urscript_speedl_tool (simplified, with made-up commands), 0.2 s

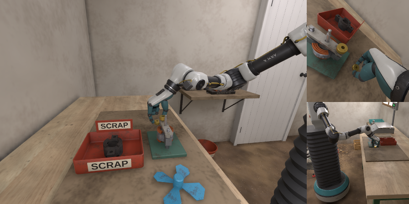R 20 259 534, 0 100 0, -98 0 -19, 10, tips 15 28 124, 15 63 125, 7 43 69, -10 40 61, -21 40 55. Base. Camera 307, 1 31 95, 100 -2 0

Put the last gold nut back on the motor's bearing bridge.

speedl(in_tool([0.030, 0.001, -0.119, 0.00, 0.00, -0.69]), a=5)
rq_move(255)
set_thumb([0.000, 0.000, 0.000])
set_index([0.000, 0.000, 0.000])
set_middle([0.000, 0.000, -0.009])
set_ring([0.000, 0.000, -0.013])
set_little([-0.002, 0.000, -0.008])
set_base([0.000, 0.000, 0.00])
